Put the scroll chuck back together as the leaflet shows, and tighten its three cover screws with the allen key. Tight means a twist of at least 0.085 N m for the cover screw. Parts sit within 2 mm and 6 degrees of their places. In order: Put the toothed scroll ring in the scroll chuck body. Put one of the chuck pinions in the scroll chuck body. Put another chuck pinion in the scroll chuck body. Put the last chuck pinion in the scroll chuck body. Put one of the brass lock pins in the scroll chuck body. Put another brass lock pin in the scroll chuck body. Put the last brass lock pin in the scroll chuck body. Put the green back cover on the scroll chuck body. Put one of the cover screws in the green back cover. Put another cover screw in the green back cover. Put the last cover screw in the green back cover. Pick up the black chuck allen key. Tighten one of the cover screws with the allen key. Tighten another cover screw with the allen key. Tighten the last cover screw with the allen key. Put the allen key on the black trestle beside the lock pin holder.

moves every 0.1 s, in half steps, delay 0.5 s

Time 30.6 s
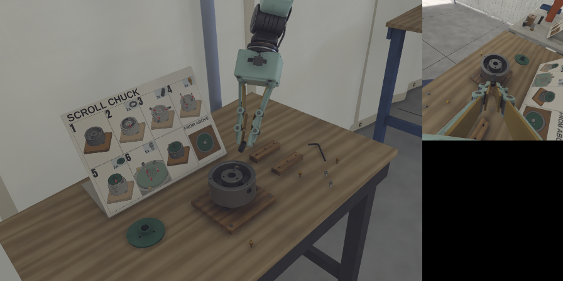C534 R515653476476574437406498533014e576491490

hold
R500502500
hold
hold
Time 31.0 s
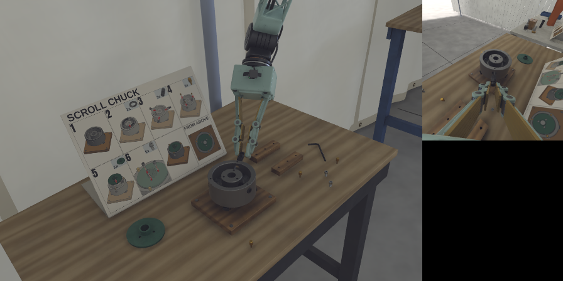C534 R514661476477570432405500532014e573498493

hold
R498500493
R495500483500498500500
R493500477
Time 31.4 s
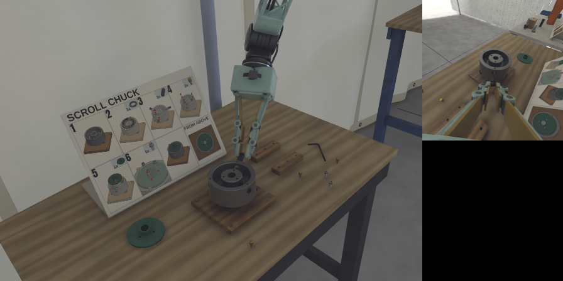C534 R514661476477571433405500532014e573498493

R493498477
R493498477
R493500477
R495500481
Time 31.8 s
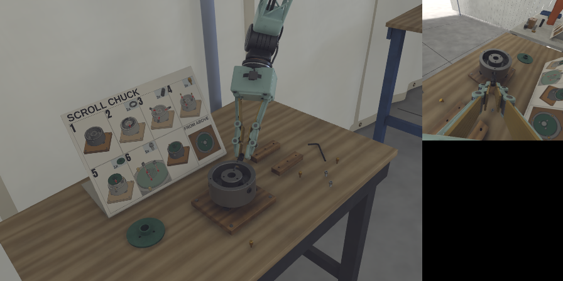C534 R513661475478571433405500532014e572498492

R496500486
R498498493
hold
hold
